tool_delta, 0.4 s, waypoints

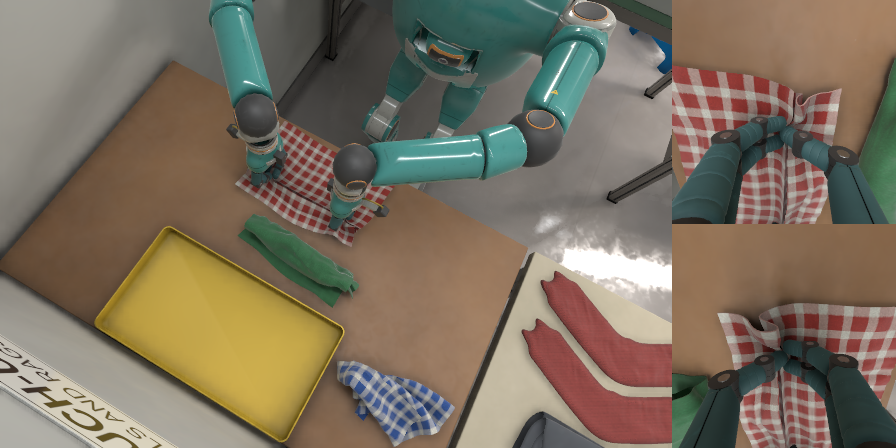R -90 855 399, 1 100 1, 50 -2 87, 0, tips 0 -5 141, 12 7 144, -12 6 144. L 72 855 307, 0 100 0, -50 0 -87, 0, tips 0 4 141, 12 -5 144, -12 -7 144. Base. Camera 1669, 6 95 32, 100 -7 0

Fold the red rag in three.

R501504493503500500500t500520487i500482491m500483491 L501497493497501500500t500480487i500516491m500517492 B500500500
